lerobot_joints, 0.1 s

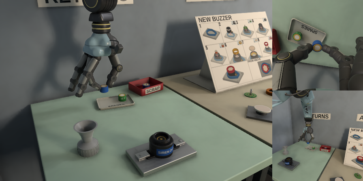R joints 35 57 57 88 -50 63 -72, 806 8 89, 0 4 -100, -26 96 4, 23, tips 0 -25 175, 30 107 171, 0 21 177, -30 105 172. Torso joints 477. Camera 90 199 374, 84 -37 -39, -41 -91 -2
{"j1.pos": 34.6, "j2.pos": 57.4, "j3.pos": 56.9, "j4.pos": 88.3, "j5.pos": -49.9, "j6.pos": 62.5, "j7.pos": -71.6, "grip.pos": 15, "thumb_x.pos": 0.0, "thumb_y.pos": -25.0, "thumb_z.pos": 174.8, "index_x.pos": 30.3, "index_y.pos": 106.7, "index_z.pos": 170.7, "middle_x.pos": 0.0, "middle_y.pos": 21.3, "middle_z.pos": 177.1, "ring_x.pos": -30.3, "ring_y.pos": 104.6, "ring_z.pos": 171.9, "t1.pos": 477.5}

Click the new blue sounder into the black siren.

{"j1.pos": 39.6, "j2.pos": 52.9, "j3.pos": 59.1, "j4.pos": 97.6, "j5.pos": -49.4, "j6.pos": 59.8, "j7.pos": -70.2, "grip.pos": 5, "thumb_x.pos": 0.0, "thumb_y.pos": 2.5, "thumb_z.pos": 163.0, "index_x.pos": 30.3, "index_y.pos": 101.7, "index_z.pos": 173.7, "middle_x.pos": 0.0, "middle_y.pos": -18.4, "middle_z.pos": 155.4, "ring_x.pos": -30.3, "ring_y.pos": 100.2, "ring_z.pos": 173.9, "t1.pos": 477.3}
